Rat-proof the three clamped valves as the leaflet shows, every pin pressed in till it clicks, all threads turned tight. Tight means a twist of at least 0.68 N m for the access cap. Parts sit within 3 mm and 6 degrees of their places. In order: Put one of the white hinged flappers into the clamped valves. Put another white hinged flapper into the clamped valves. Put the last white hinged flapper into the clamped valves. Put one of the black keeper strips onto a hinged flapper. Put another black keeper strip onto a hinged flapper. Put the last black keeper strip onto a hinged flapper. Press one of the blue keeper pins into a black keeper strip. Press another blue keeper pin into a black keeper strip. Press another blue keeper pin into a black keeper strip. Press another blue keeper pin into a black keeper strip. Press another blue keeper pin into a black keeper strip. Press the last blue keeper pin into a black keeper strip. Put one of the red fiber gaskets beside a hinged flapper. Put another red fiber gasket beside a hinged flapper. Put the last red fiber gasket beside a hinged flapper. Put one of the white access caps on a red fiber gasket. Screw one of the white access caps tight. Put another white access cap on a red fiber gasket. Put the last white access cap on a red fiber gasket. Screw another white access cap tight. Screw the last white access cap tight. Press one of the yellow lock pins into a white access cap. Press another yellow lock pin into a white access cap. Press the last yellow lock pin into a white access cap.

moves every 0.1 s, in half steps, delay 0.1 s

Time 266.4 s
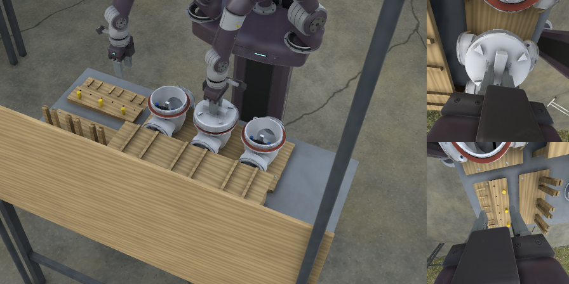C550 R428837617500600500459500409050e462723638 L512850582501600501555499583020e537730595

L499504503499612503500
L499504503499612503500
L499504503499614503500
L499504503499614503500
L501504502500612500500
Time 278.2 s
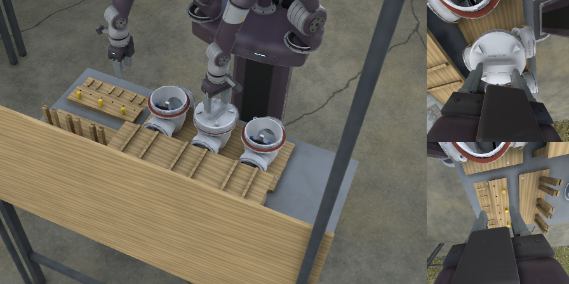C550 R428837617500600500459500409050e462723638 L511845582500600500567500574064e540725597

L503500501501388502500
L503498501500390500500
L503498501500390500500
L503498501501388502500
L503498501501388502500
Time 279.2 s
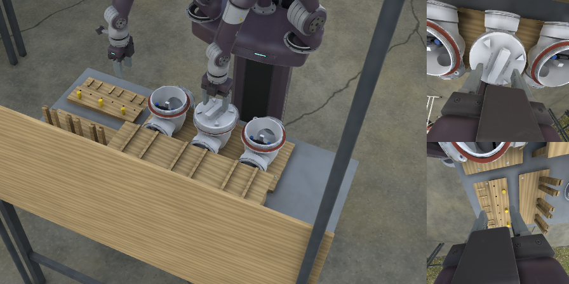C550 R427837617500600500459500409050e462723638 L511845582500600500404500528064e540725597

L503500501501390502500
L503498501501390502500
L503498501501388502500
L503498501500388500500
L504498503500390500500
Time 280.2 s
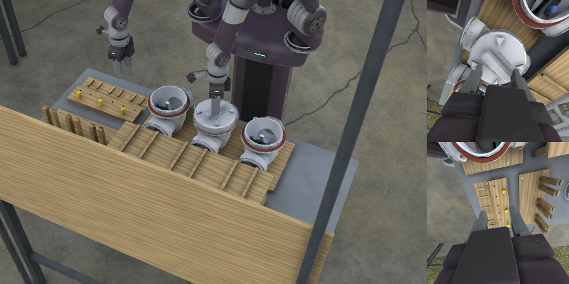C550 R427837617500600500459500409050e462723638 L511845582499600500506500400064e540725597

L503500501500474500500
hold
hold
L504514503
L504528503
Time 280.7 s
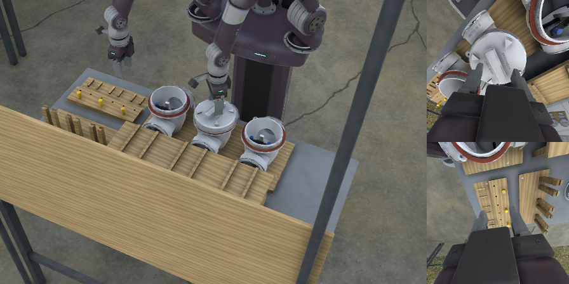C550 R427837617500600500459500409050e462723638 L511845582500600500526500403064e540726597

L504532503
L501524502
L501514502
L503504501
hold
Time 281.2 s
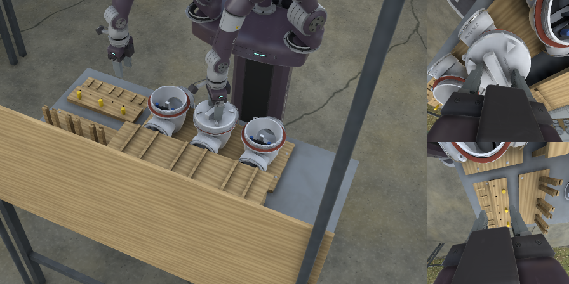C550 R427837617500600500459500409050e462723638 L511852582500600500526500403064e537730595

L503498501500500500460
L503498501500500500460
L503498501500500500460
L504498503500500500490
L501498502500500500490
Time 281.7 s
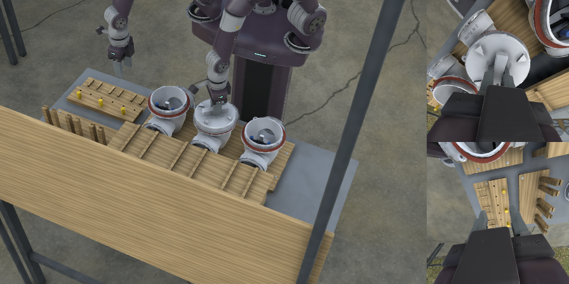C550 R428837617500600500459500409050e462723638 L512852582500600500526500403020e537730595

L501498502500500500490
L501498502500500500490
hold
hold
hold
L501498502500508500500
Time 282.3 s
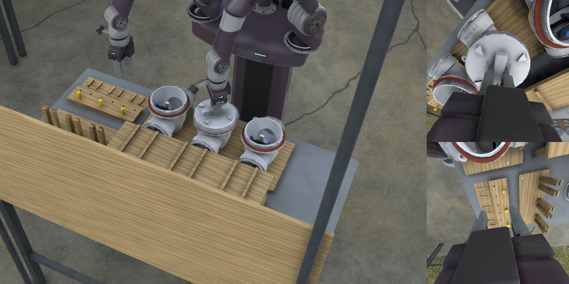C550 R428837617500600500459500409050e462723638 L512852582500600500526500403020e537730595

L501498502500546500500
L501498502498588501500
L501498502498608501500
L501498502498614501500
L499498503498614501500
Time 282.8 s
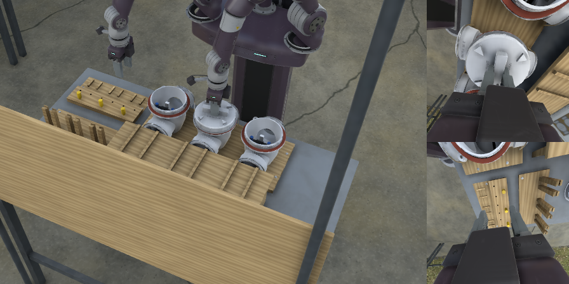C550 R428837617500600500459500409050e462723638 L512852582500600500465500406019e537730595

L499498503498614501500
L500498504498614501500
L502498504498614501500
L502498504498612501500
L502498504498612501500
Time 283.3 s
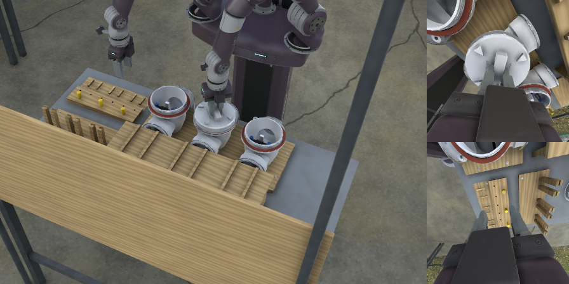C550 R428837617500600500459500409050e462723638 L511852582500600500402500482020e537731595

L502498504498614501500
L502498504498614501500
L503498505498614501500
L505498504498614501500
L504498503498612501500
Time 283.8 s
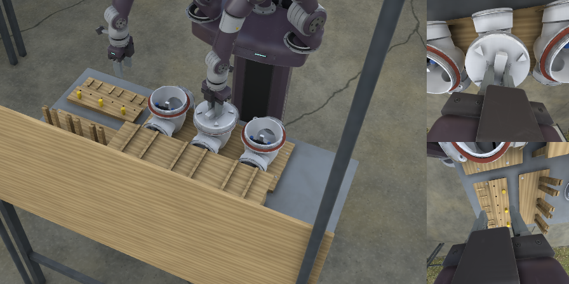C550 R427837617500600500459500409050e462723638 L511852582500600501441499581020e537731595

L504498503498612501500
L504498503498612501500
L504498503498610501500
L504498503498590501500
L505498502498568501500
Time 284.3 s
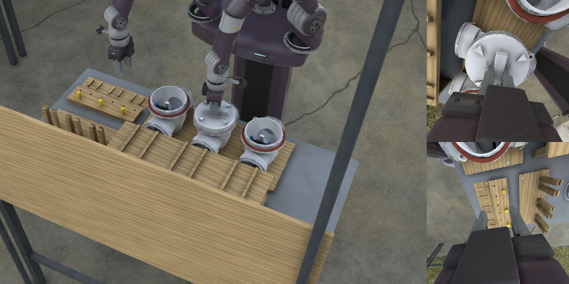C550 R427837617500600500459500409050e462723638 L511852582500600501526499597020e537731595

L505498502498556501500
L505498502498550501500
L503498501498538501490
L503498501498522501490
L501498502498512501490
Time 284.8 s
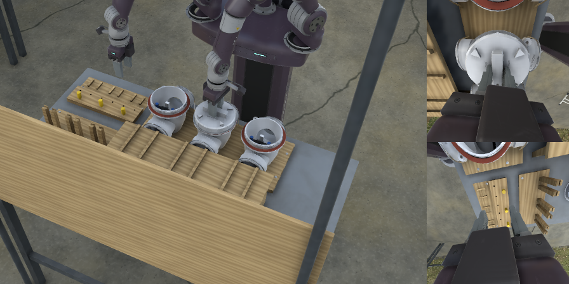C550 R428837617500600500459500409050e462723638 L511852582500600500558500581025e537731595

L501498502500510500490
L501498502500508500490
hold
hold
L501498502500508500523
hold
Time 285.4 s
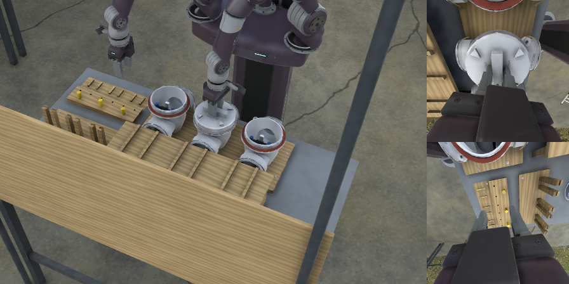C550 R428837617500600500459500409050e462723638 L511852582500600501559500581025e537731595

hold
L503498501
hold
hold
R519494494 L505478502
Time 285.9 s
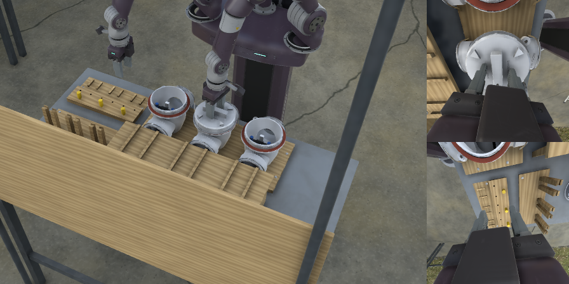C550 R427837617500600500459500409050e462723638 L511852582500600501562500579048e537731595

R538490486 L508458498
R557492480 L522442481498502501500
R568496474500498500500 L540440460497506499500
R565500473 L557458439499508498500
R555502476 L568480424499508498500
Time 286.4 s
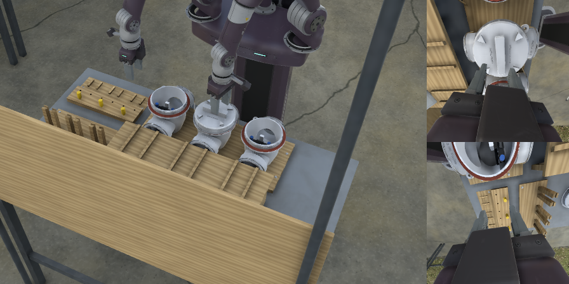C550 R441836611500600501460500409050e470721635 L518840575499600500565501576048e546722594

R540502482 L573494416499506498500
R530502488 L574498416499506498500
R516500496 L575500417499508498500
L576500419499508498500
L576502419499508498500
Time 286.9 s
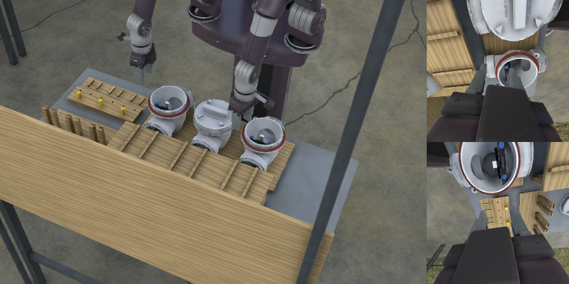C550 R447837608500600500460500408050e473720634 L534839555499600500569500572048e555722584

R503498501 L575504417497506499500
L574506416497506499500
L575510417498508496500
L575516417498508496500
L574522418499508498500
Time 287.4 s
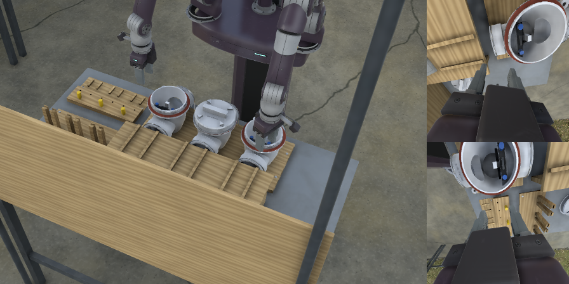C550 R447837608500600500460500409050e473720634 L555842531500600501575500567048e568728569

L573528421497506499500
L571532422497506499500
L570540425497508499500
L568544424497508499500
L567552427497508499500
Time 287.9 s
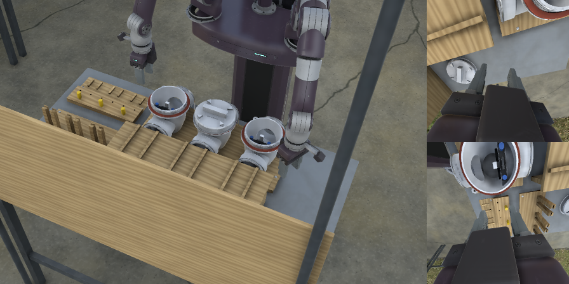C550 R447837608500600500460500409050e473720634 L572851511499600501579500562048e579741556

L564556430499508498500
L557560437497506499500
L548562446496506497500
L534560463
L523554476497504499500
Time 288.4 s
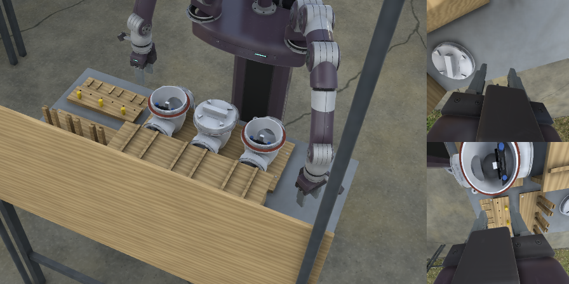C550 R448837608500600500460500409050e473720634 L585866495500600501582500557048e586762547

L513544486
L508532493497502499500
L502516499
L501504502
hold
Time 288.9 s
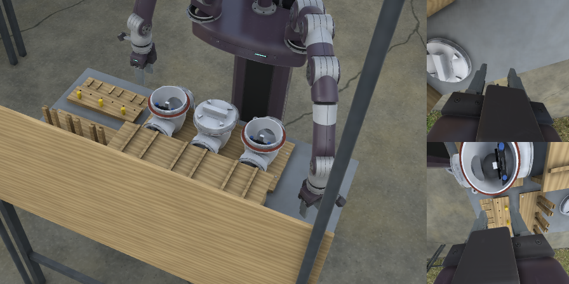C550 R447837608500600500460500409050e473720634 L587873493500600500583500555048e587769545

hold
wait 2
R499500503 L498498501
R497500504 L496498502
hold
hold
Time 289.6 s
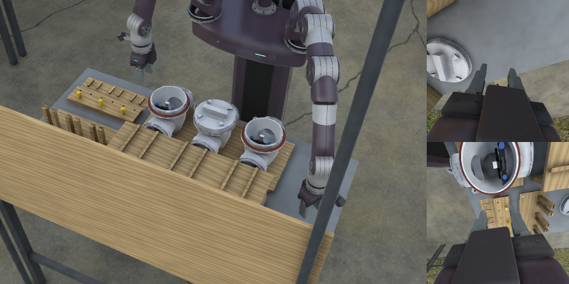C550 R447837608500600500460500408050e472720634 L587873493500600500583500555048e587769545

hold
B501500500
B508498500
B520495500
B534491500
R492504493 B545489500
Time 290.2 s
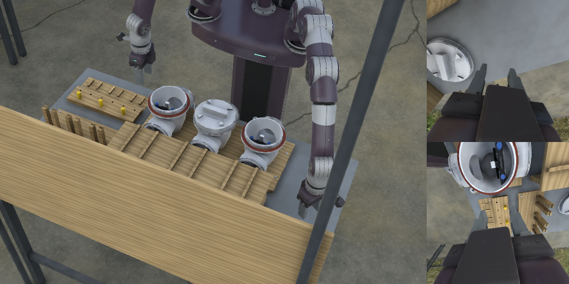C550 R445836605500600500460500409050e468720628 L584873490500600499583501555048e582770539

B553487500
B557486500
B554486500
B548488499
B537490499
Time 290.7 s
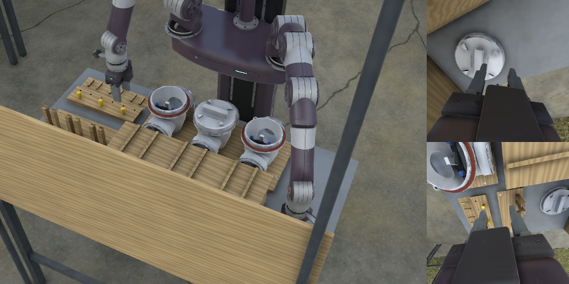C550 R426838581500600501460501408050e450720606 L566874466500600500583500555048e565769517

L504494507 B525493500
hold
hold
hold
hold
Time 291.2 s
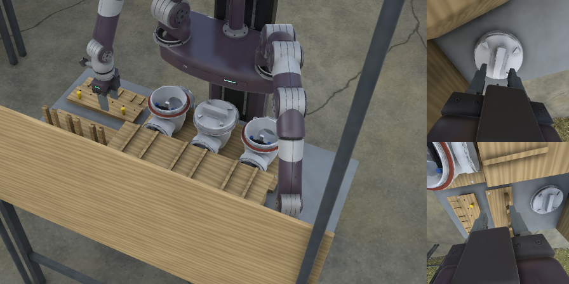C550 R420837575500600500460500409050e446720601 L560873460500600500583500555048e561769512

hold
hold
hold
hold
L502500504500500500492
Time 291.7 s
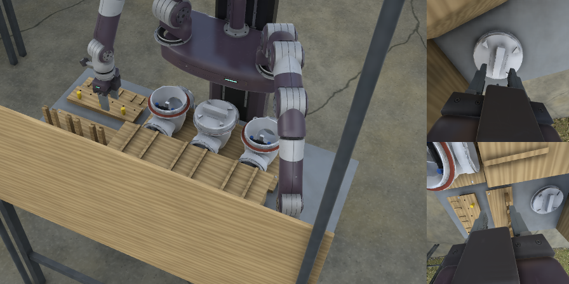C550 R421837575500600500460500409050e446720601 L560874460500600500583500555048e561769512

L503516501
L502534499500502500500
L503540496
L504538498
L503532501
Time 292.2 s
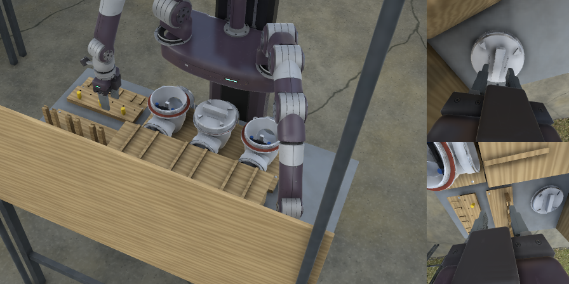C550 R421837575500600500460500409050e446720601 L561880459500600500584500555040e561778512

L501530502
L499526503
L499524503
hold
hold
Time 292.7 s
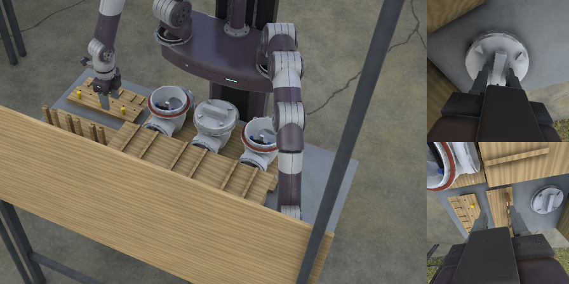C550 R421837575500600500460500409050e446720601 L561888459500600500584500555040e561785512

L501498502
L499498503500500500460
hold
hold
hold
